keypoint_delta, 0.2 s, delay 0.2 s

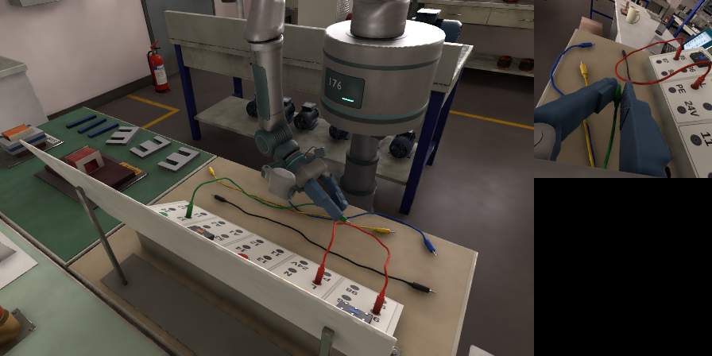R 146 545 574, 59 44 -68, -72 -10 -69, 11. Camera 1418, -2 60 80, 100 4 0

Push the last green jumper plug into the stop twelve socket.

R487428478480557540500560550
